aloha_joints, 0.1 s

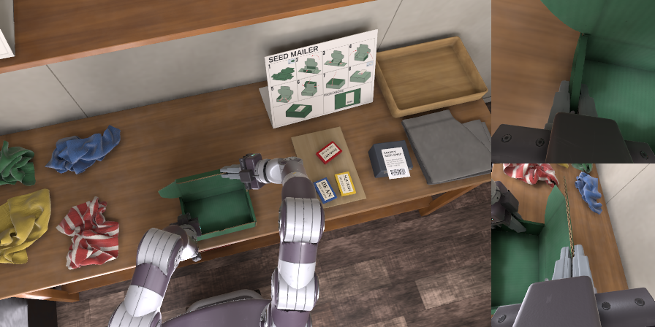R joints 17 29 10 106 -103 -60 -3, 514 -133 266, 37 76 -53, 80 2 60, 6. L joints -30 35 35 105 34 -34 -5, 462 36 48, 61 1 -79, 0 -100 -1, 13. Torso joints 700. Base. Camera 95 -93 1390, 36 -9 -93, -24 -97 0
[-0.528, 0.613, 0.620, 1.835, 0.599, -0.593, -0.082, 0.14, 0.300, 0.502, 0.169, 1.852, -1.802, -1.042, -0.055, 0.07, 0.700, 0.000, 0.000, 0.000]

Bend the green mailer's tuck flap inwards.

[-0.530, 0.617, 0.622, 1.832, 0.597, -0.600, -0.080, 0.09, 0.334, 0.474, 0.303, 1.948, -1.517, -1.099, -0.604, 0.00, 0.701, 0.000, 0.000, 0.000]
